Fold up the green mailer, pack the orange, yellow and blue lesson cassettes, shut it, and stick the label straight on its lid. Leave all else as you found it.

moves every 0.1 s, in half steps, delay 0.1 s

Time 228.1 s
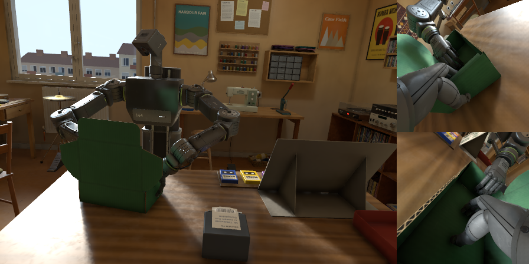C514 R430616481500600500595500470058t511504604i517574605m503575605r489577602l477578591e359566541 L466612470497600495598502481016t512475603i518447604m503446604r490445602l477445592e535554523

Lt505470487i499513495m501507497
L504506502501500502500i499513495r500506498l500501500
L502504503503502510500i500511496m500505499r500506498l500502500
L502502503503502518500i500512495
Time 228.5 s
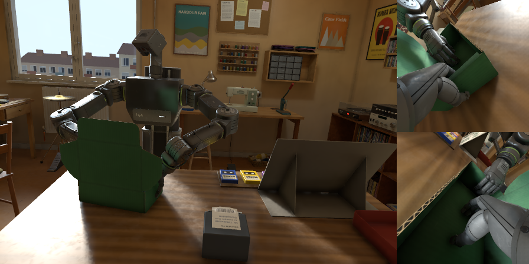C514 R430616481500600500595500470058t511503604i517573605m503574605r489577602l477578591e359566541 L467613470505600494598494482005t512469602i517453603m504451603r490450603l477449592e534552522

L505500504505502521500t504476488
L505498504505500524500m500504498
L507496503503500522500l501502499
L504496502504500519500r501505498
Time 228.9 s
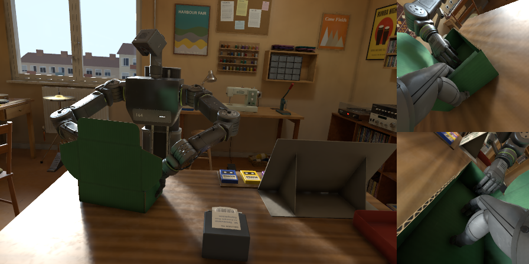C514 R430616481501600500595499470058t511503604i518573605m503574605r489577602l477578591e359566541 L467613470492600496598507481004t512469602i517453604m503451604r489451603l477449592e536556524

L504496502502500513500
Lt504476489
hold
hold
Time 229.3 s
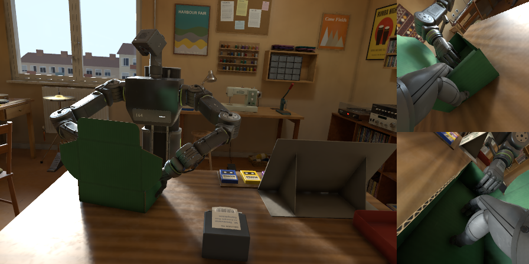C514 R430616481501600500595499470058t511503604i518573605m503574605r489577602l477578591e359566541 L467613470486599498597513480004t512468602i517452604m503451604r490450603l477449592e537557525

L502500503501500504500t504478490i500512495l500502499
L502504503501500509500t504480491i500510496r500504498
L502510503502500513500t503482492m500504498
L502514503502500513500t503483493i499509496m500503498l500502500
